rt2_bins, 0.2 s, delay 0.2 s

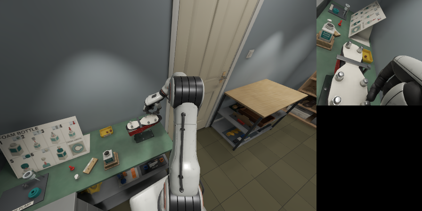R 607 -140 200, 1 4 -100, 46 89 4, 1, tips 24 49 155, 26 80 157, 9 64 90, -15 61 80, -31 60 72. Base. Camera 16 115 835, 67 -36 -65, -47 -88 0

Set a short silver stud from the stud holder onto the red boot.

0 127 127 128 127 129 75 255 128 128 128 128 128 128 128 128 128 128 128 128 128 128 128 128 128 128
